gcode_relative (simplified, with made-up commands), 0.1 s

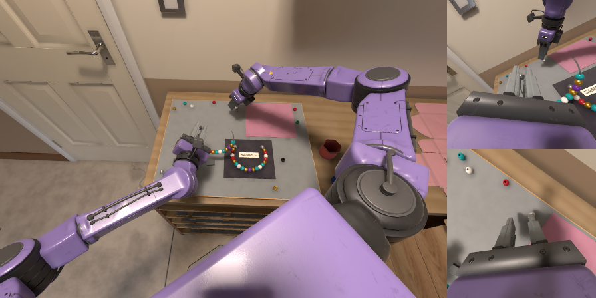R 601 -408 872, 43 7 -90, 17 -99 0, 30. L 494 -193 972, 72 -68 -14, -63 -56 -54, 13. Base. Head -32 58. Camera 108 -38 1504, 44 -28 -85, -54 -84 0

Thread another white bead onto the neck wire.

T1 G91 G1 X4.0 Y-3.1 Z-3.4 A0.1 B-0.3 C0.0 S30.3
T2 G91 G1 X0.0 Y0.0 Z0.0 A0.0 B0.0 C0.0 S0.2
